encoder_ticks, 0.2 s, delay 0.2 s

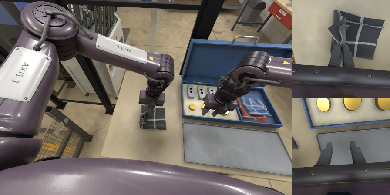R joints 116 54 -129 117 -68 6 -32, 422 -257 132, 0 0 -100, 0 -100 0, 38. L joints 103 7 -118 95 -72 10 0, 431 35 100, -1 16 -99, 6 -99 -16, 6. Torso joints 769. Base. Head 7 56. Camera 127 6 648, 56 7 -83, 12 -99 0
3373,2664,577,3374,1277,2113,1688,38,3217,2125,707,3134,1231,2167,2049,6,769,0,0,2048,2127,2680

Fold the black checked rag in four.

3374,2665,577,3374,1277,2113,1688,38,3175,1976,662,2996,1216,2194,2061,7,768,0,0,2048,2126,2680
